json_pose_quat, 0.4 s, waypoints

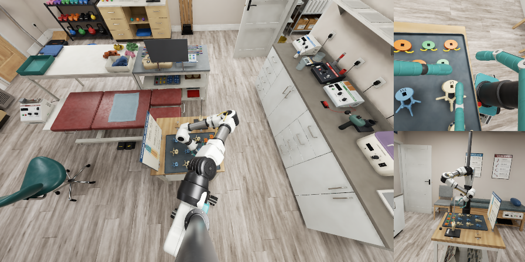R 58 -407 957, -66 7 -75, 14 99 -2, 50, tips 0 -18 168, 33 19 199, -33 19 200. Base. Head -69 61. Camera -4 -73 2030, 17 -44 -88, -94 -35 0
{"arm": {"position": [0.058, -0.407, 0.957], "rotation": [0.354, -0.069, -0.933, -0.014], "gripper": 0.050, "thumb": [0.000, -0.018, 0.168], "index": [0.033, 0.019, 0.199], "middle": [-0.033, 0.019, 0.200]}, "base": [0.000, 0.000, 0.000], "head": [-1.208, 1.072]}

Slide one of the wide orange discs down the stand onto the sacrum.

{"arm": {"position": [0.159, -0.475, 0.920], "rotation": [0.166, -0.225, -0.955, -0.098], "gripper": 0.049, "index": [0.033, 0.018, 0.200]}}
